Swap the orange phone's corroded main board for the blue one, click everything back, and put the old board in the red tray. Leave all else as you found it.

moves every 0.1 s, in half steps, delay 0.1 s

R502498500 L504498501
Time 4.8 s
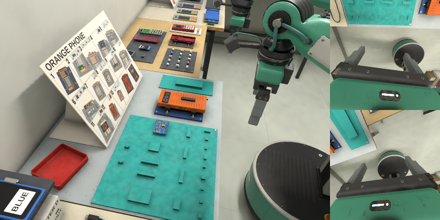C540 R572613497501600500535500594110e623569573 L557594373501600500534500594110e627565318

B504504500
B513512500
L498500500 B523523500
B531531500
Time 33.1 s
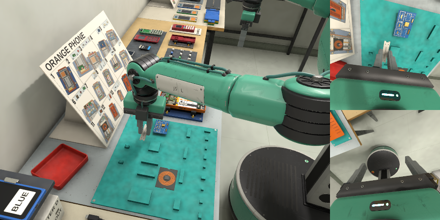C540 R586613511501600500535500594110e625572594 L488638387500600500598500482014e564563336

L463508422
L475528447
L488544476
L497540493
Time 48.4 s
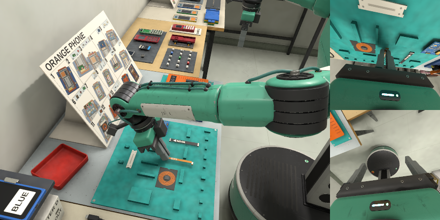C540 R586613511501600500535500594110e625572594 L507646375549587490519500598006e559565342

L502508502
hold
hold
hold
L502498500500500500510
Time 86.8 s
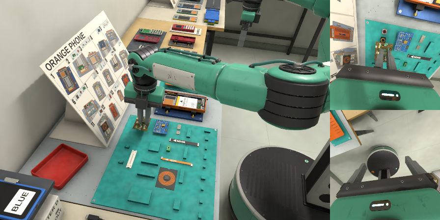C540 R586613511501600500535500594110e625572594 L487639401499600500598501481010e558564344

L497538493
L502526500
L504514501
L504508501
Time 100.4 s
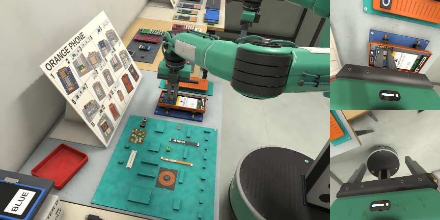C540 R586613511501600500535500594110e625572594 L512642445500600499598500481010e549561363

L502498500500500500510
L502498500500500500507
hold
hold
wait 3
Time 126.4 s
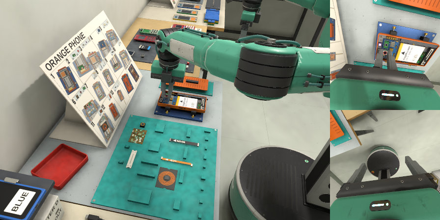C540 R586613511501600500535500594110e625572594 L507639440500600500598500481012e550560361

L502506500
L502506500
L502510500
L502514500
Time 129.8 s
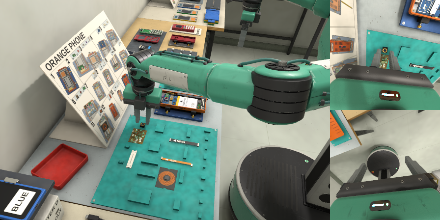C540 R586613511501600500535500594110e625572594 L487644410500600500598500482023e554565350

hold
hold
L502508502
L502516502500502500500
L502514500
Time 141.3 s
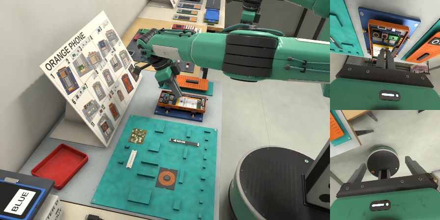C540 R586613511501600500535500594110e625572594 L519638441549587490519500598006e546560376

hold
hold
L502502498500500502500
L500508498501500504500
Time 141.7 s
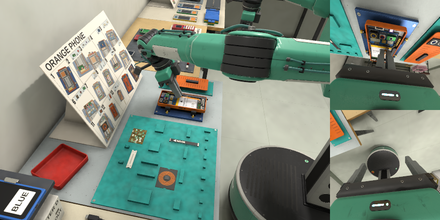C540 R586613511501600500535500594110e625572594 L519639442548587490519500598006e546560376

L500508500
L502506500
hold
hold
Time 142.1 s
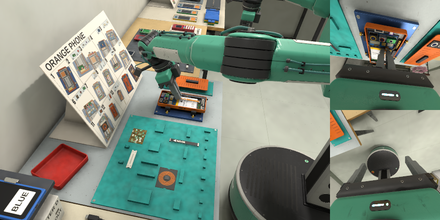C540 R586613511501600500535500594110e625572594 L518640441547588491519500598006e546561376

hold
L502498500500500500510
L502498500500500500508
hold
hold
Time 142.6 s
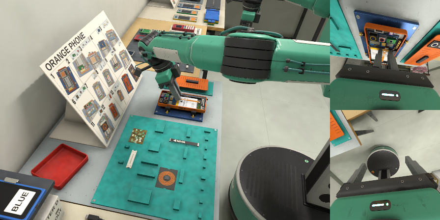C540 R586613511501600500535500594110e625572594 L518640442547588491519500598014e546561376

hold
hold
L507488497
L515480497
L527486495500500498500
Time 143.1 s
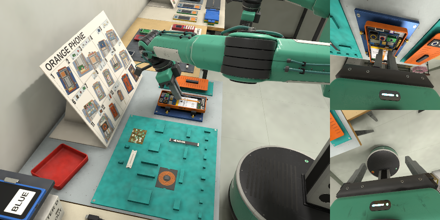C540 R586613511501600500535500594110e625572594 L519639441547588491519500598014e546561375

L538496493498500498486
L538500493498500498500e504496487
L534500494e504494491
L521504496500498498500
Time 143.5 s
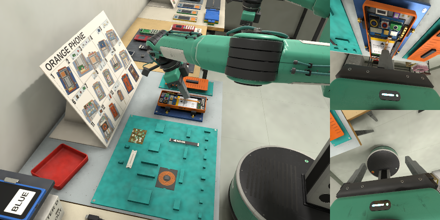C540 R586613511501600500535500594110e625572594 L526638440549587490519500598000e547559371

L511508498
L504512501
L504514501
L504512499
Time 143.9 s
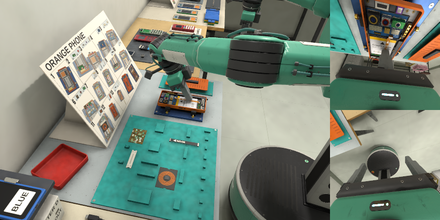C540 R586613511501600500535500594110e625572594 L528640440549586491518500598000e547560370

L504516499
hold
hold
L504500499
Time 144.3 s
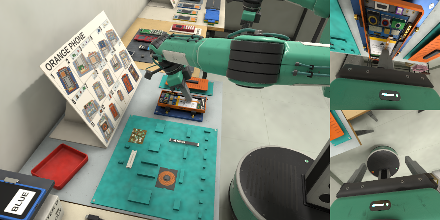C540 R586613511501600500535500594110e625572594 L528641440549587491518500598000e547560370

L505484495
L498474477
L490470455e511484472
L481482434e512490466
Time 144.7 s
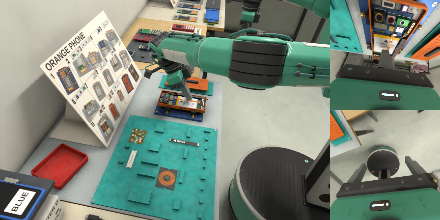C540 R586613511501600500535500594110e625572594 L527637435549586491518500598000e549558366

L474492416500500500519e516500454
L472500408e517508452
L470498407e518508455
L470498407e517506460
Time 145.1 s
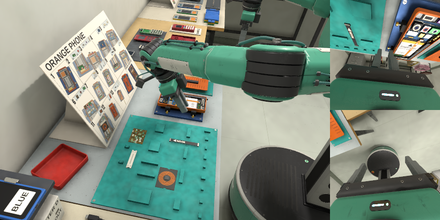C540 R586613511501600500535500594110e625572594 L522636418550586491518499598019e552558357

L472500410e517506464
L474508416
L480518431
L487526457
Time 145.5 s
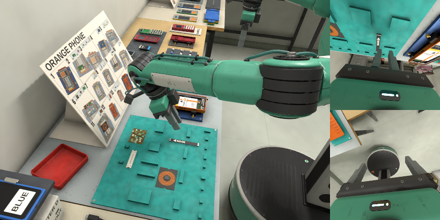C540 R586613511501600500535500594110e625572594 L515638397550586491518499598019e557560347

L495528483
L500518498
hold
L504498501
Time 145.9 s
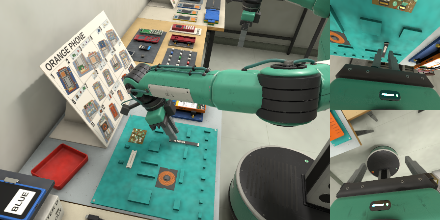C540 R586613511501600500535500594110e625572594 L514643395550586491518500598019e557563346

hold
hold
L502506502500502502500
L502512502
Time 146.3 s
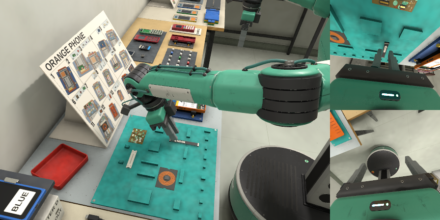C540 R586613511501600500535500594110e625572594 L514643395549587491519500598019e557563346

L504516501
L502514500
L502510500
hold
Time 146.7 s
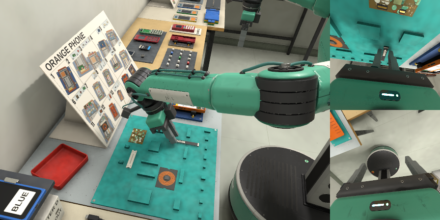C540 R586613511501600500535500594110e625572594 L514647395549587490519500598019e556564347

L504500501
L502498500500500500481
L502498500
hold
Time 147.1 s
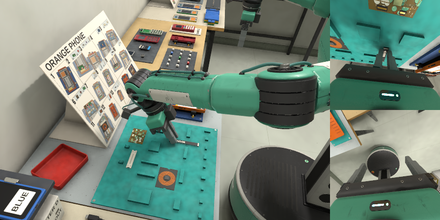C540 R586613511501600500535500594110e625572594 L514647395549587490519500598011e556564347

hold
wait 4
L502488500e499490506
L502474502
L503454509
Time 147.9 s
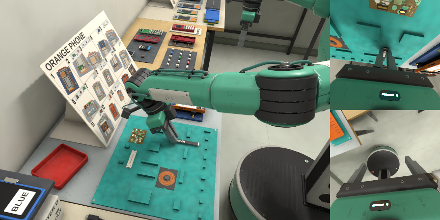C540 R586613511501600500535500594110e625572594 L514645395549587491519500598011e556563347

L506444521
L508458556
L510482589e472492556
L511494608e467492571
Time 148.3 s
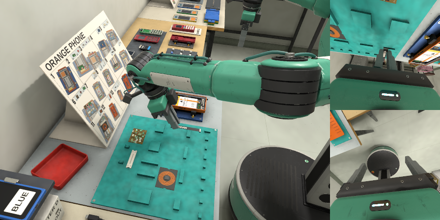C540 R586613511501600500535500594110e625572594 L515637403549587491519500598011e556560349

L511496608e468496574
L512498604e470504574
L511498597e475506571
L509504573e482508556
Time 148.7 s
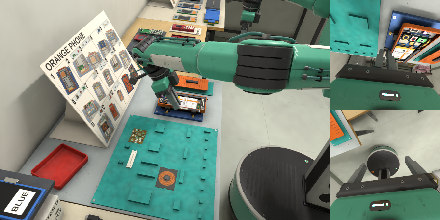C540 R586613511501600500535500594110e625572594 L517636429549587490519500598011e548559367

L506510546
L505506519
L503500505
hold
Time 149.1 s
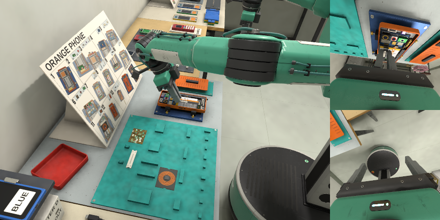C540 R586613511501600500535500594110e625572594 L518638435549587490519500598011e547560372

hold
L502504500
L502510500500502502500
L502510500
L502506498
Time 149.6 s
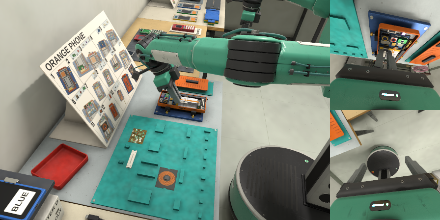C540 R586613511501600500535500594110e625572594 L517639435549587490520500598011e547560372

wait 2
L502498500
hold
L502498500500500500510
L502498500500500500505
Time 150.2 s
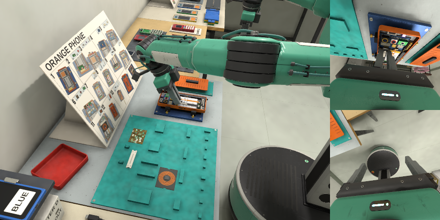C540 R586613511501600500535500594110e625572594 L517640435548587490520500598011e546561372

hold
hold
hold
hold
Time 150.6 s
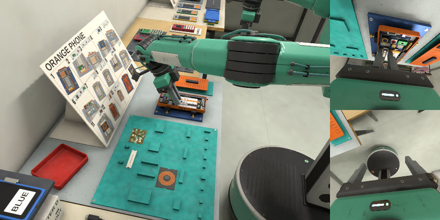C540 R586613511501600500535500594110e625572594 L517640435548587490520500598016e546561372

L508488499
L514480499
L525486494
L536494492500498498484
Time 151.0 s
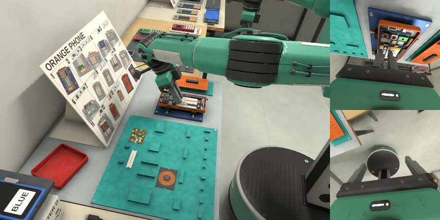C540 R586613511501600500535500594110e625572594 L520638435548587490520500598016e547560370

L538498493e505496485
L534500494500498500500e504494489
L521504496
L509508497
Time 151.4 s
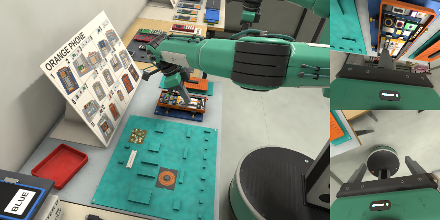C540 R586613511501600500535500594110e625572594 L527639433549587491519500598000e549558365

L504512501
L504516501
L504514499
L506516499
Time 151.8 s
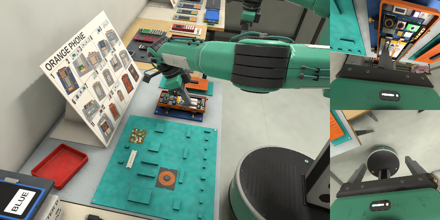C540 R586613511501600500535500594110e625572594 L527640433549587491519500598000e548560366

L506516499
hold
hold
L506500499
L505484497500504500500
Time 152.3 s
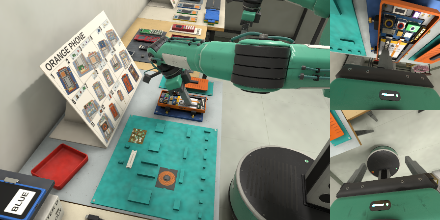C540 R586613511501600500535500594110e625572594 L527640433549587490519500598000e548560366

L496474489506518503500
L487472479511534508500e506484491
L475482467512540510500e506488487
L465492455513542508520e507498481
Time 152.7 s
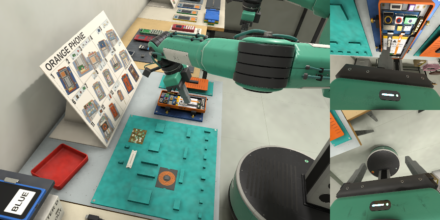C540 R586613511501600500535500594110e625572594 L524636429542590486539495592000e550557363

L452498439515544509500e509506473
L440498426514548511500e515504464
L435496419516550513500e515506462
L433496419516552513500e517508460
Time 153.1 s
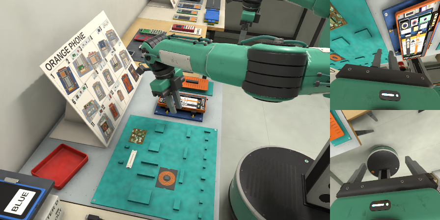C540 R586613511501600500535500594110e625572594 L513636416532593484566490575020e552557357

L435498419514552513500e517510462
L435498419514552513500e517512464
L435498419516550513500e516512466
L435498419516550513500e516514468
